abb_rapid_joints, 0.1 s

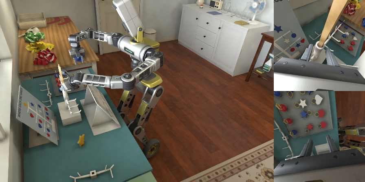R joints 79 75 -68 117 94 -107 -34, 351 -345 251, -9 -5 -99, -97 25 7, 45. L joints 83 14 -82 62 -69 47 141, 593 -81 254, 20 -76 -62, -97 -26 0, 43. Torso joints 378. Base. Camera 963 1070 1026, -54 -61 -58, -76 65 2
T_ROB_R: MoveAbsJ [79.0,75.2,-68.0,116.7,93.7,-107.1,-34.0], vmax, fine, tool0;
T_ROB_R: g_MoveTo 45.4;
T_ROB_L: MoveAbsJ [82.7,14.1,-82.4,62.1,-69.3,47.5,141.1], vmax, fine, tool0;
T_ROB_L: g_MoveTo 43.4;
Set_torso [378.2];
Set_base [0.0,0.0,0.0];

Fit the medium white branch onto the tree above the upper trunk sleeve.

T_ROB_L: MoveAbsJ [85.9,19.4,-82.1,68.6,-68.7,50.8,142.6], vmax, fine, tool0;
